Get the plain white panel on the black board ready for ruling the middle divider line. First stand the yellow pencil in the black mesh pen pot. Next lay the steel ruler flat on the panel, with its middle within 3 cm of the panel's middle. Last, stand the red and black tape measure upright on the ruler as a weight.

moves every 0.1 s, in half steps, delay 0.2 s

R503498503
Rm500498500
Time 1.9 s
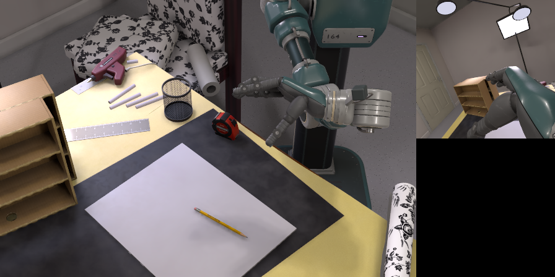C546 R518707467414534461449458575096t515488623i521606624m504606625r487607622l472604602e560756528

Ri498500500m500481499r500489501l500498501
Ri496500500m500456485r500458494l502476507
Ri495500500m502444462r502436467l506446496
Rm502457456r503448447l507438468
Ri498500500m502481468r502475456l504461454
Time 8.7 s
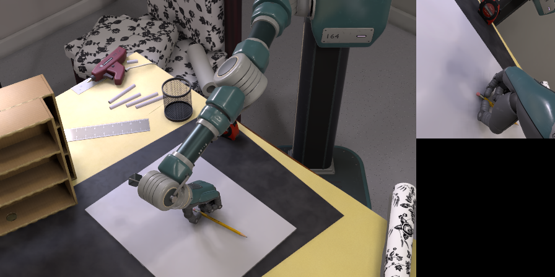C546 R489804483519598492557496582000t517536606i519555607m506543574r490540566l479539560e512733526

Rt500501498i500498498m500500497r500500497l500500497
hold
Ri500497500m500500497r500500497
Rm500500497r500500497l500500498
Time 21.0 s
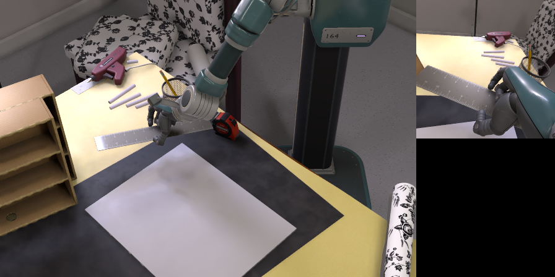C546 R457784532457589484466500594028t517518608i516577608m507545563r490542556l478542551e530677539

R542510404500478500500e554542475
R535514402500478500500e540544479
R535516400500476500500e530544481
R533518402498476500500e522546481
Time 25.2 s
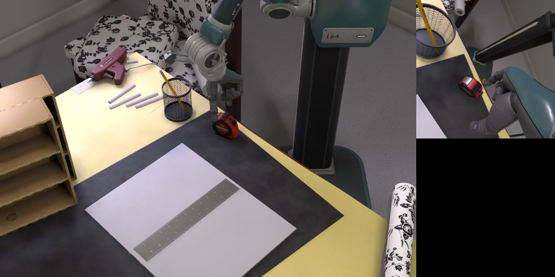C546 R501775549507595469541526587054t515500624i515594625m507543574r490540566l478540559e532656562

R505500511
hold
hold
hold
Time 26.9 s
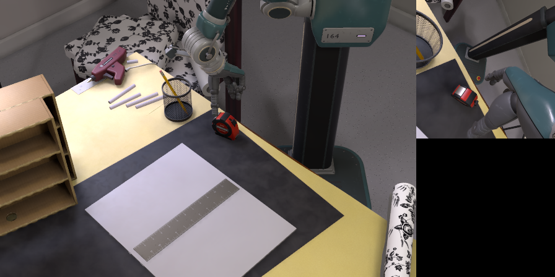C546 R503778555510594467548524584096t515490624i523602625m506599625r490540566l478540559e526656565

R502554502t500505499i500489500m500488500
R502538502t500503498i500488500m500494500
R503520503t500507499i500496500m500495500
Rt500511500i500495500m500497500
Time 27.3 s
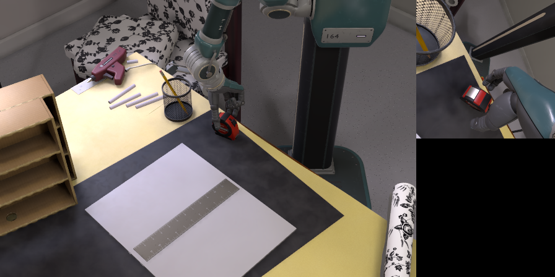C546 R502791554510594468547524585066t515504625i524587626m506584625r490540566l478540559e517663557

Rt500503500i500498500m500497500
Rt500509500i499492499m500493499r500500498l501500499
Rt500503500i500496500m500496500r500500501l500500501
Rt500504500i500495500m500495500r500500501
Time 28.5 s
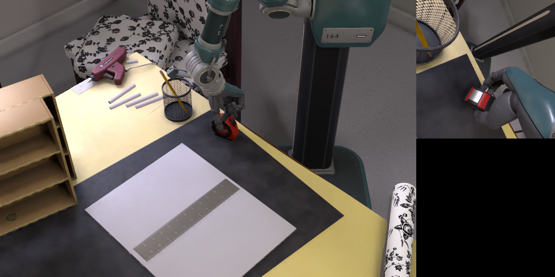C546 R502793555509594468547525585035t515521625i524573625m506569626r490540566l478539560e515665556

Rt501519495i499489498m500489496
Rm500489496r500500497
Rt501520495i499490498m500487496r500500497l500500498
Rl501500498
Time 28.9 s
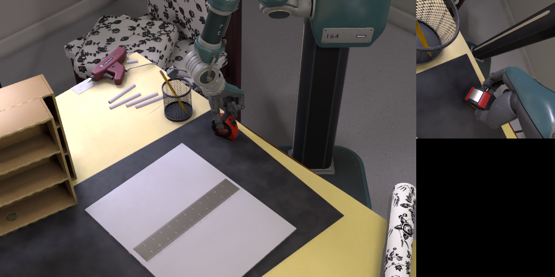C546 R502793555509594468547525585031t515524624i524571625m506569625r490540564l479540558e515665556

Ri498489498r500500497l501501498
Rt502520494r500500497l500501498
hold
R500496500t502522494i499489497r500501497l500500498
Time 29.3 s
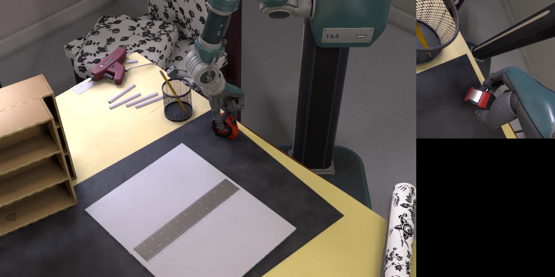C546 R502793555510594468547524585029t515524624i524570625m506566625r490540561l479540555e515665555

R500478498500504500500l500501498
R501460494500510500500
R498456482498522500500i498489497m499489495r499501499l500501498
R494464466498532500500
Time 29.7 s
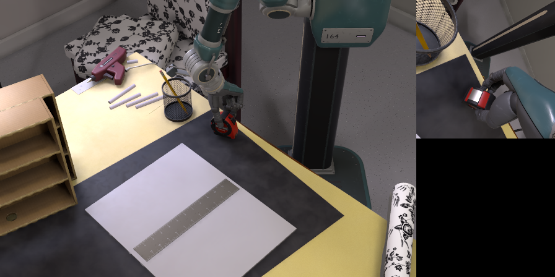C546 R502790554509594468549524584028t515525624i525570625m506567625r490541557l479541552e517664556

R489476453500538500500
R486488446500538500500t503522494m500489496r500501499
R485494444500538500500
R488496445500540500500
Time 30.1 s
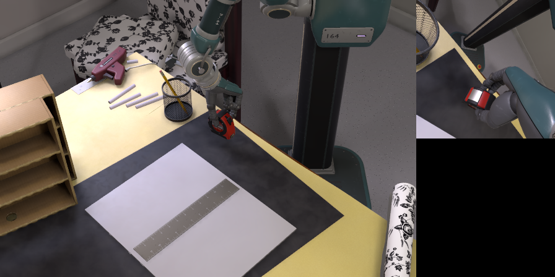C546 R500784546501594466567525570028t515525624i524570625m506566625r490542557l478542551e521661559

R490498447500540500500
R488498445498538500500
R487496443498538500500
R487496443500540500500
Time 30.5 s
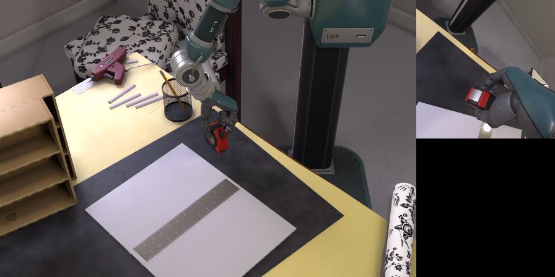C546 R496784532490594468586524544028t515525624i524570625m506566625r490542556l478542551e520664554

R487498443500540500500e493514485
R488498445498538500500
R486496446498538500500
R487496443500538502500
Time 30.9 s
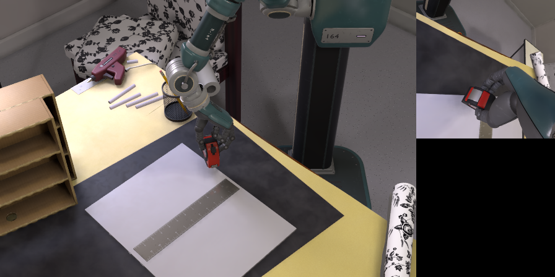C546 R493783521482594472595524520028t515525624i524570625m506566625r490542556l478542551e520666552

R487496443500538502500
R487498443498540500500
R485498444498540500500
R487498443498538500500
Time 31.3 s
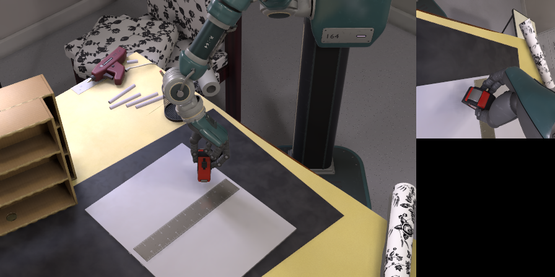C546 R489783509474594479597525493028t515525624i524570625m506566625r490542556l478542551e522670547

R487496443498538500500
R487496443500538500500
R486496446500538502500
R485498444500538502500
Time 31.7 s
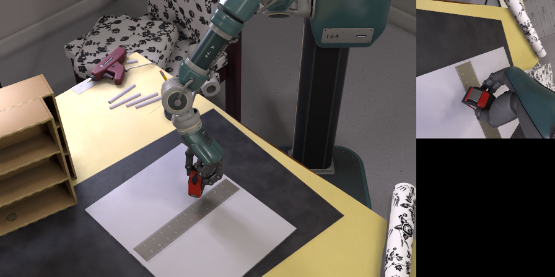C546 R486783496469594487590524465028t515525624i524570625m506566625r490542556l478542551e524674543

R485502444498540500500
R486506448498538500500
R492514463498530500500e502528481
R496518480500524502500e499522486
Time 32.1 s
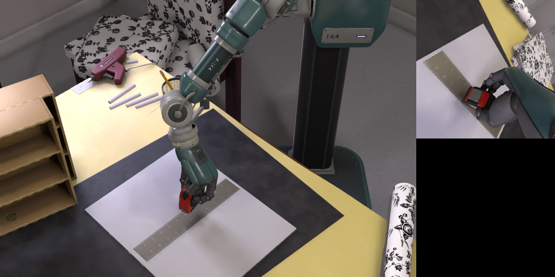C546 R482784484467594496576524440028t515525624i524570625m506566625r490542556l478542551e527680537

R499512494e498514492
R502502500498504500500e497508497
hold
hold
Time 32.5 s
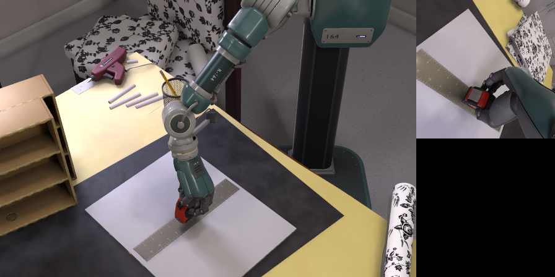C546 R481787480466594501567525430028t515525624i524570625m506566625r490542556l478542551e528684534

hold
Rt502521494i498488497r500501500
R501504504500502500500
R499512504500508500500
R498518502500512500500
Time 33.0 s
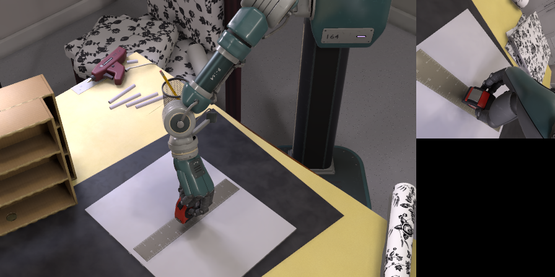C546 R481787480466594501566524429028t515525624i524570625m506566625r490543556l478542551e528685535

R500516502500512500500
R502512502500510502500
R502506502
R502502502500504500500
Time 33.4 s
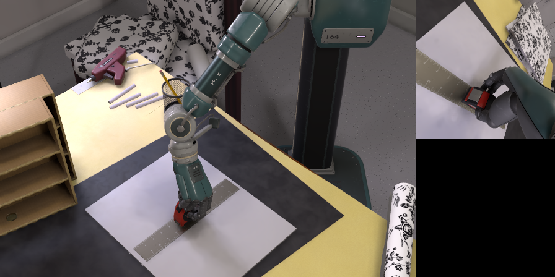C546 R480791480467594504561524424028t515525624i524570625m506566625r490543556l478542551e528686534

hold
hold
Rt502516496i498491498m500492497
Rt501506499i499497499m500497499
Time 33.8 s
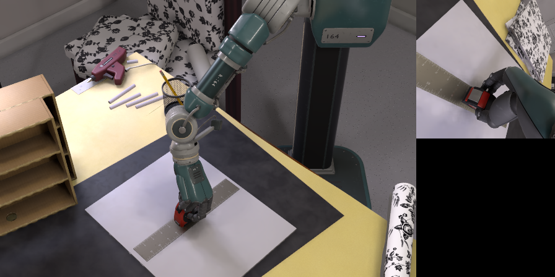C546 R480792480467594505559525423028t515525624i524570625m506566625r490543556l478542551e528687533

Rt500499500i500501500m500501500
R502494502t500499500i500502500
R502476502t500499500i500502500m500502500
R503454503t500499500i500503500m500502500
R507428511t500495500i500505500m500507500r500499501l500499501
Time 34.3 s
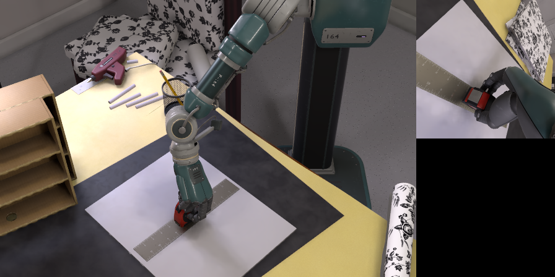C546 R480791480467594505559525423033t515522624i524571625m506568625r490543556l478542551e528687533

R511408520t500490500i500510500m500512500r500500503
R515402531t500485500i500514500m500516500r500498506l501498505
R519408539t500485500i500515500m500516500r500499503l500499504e525440546
R519426539i500509500r500497504l500499503e511442549
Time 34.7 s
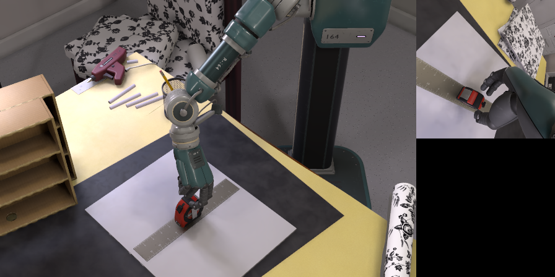C546 R482775483466594504559524423048t515515625i524579625m506577625r490543558l478541552e536676540

R518444533r500498504l501498503e498452546
R510470518l501499503e496474528
R504490507
R502500502r500501501
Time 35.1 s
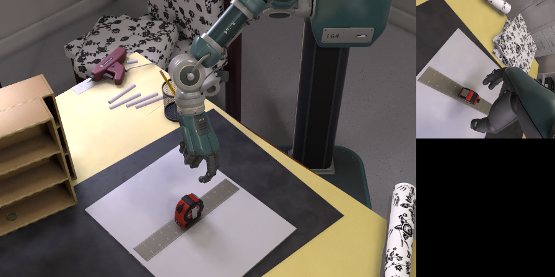C546 R485761489466594504559524423072t515503625i524591626m506590625r490540563l478539556e537666548

Rr500501501l500500501
hold
Rl500500501
hold
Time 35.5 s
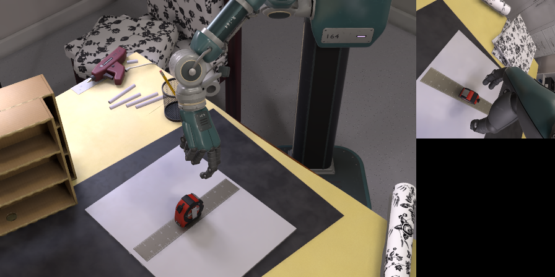C546 R485760490466594505559525423073t515503624i524591626m506590625r490540565l479539558e537665549

R502498502
hold
hold
hold
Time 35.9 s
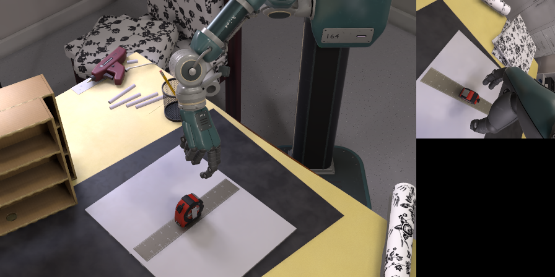C546 R485760490467594505559525423073t515503624i524591626m506590625r490540566l479539559e537665549

hold
hold
hold
hold
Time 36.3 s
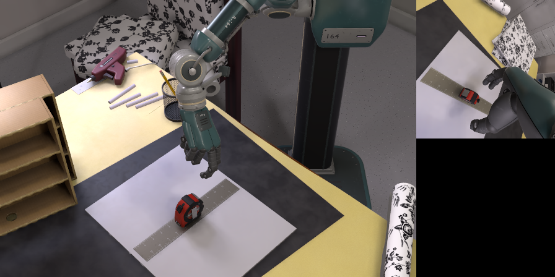C546 R485760490467594505559525423073t515503624i524591626m506590625r490540566l479539559e537665549

done
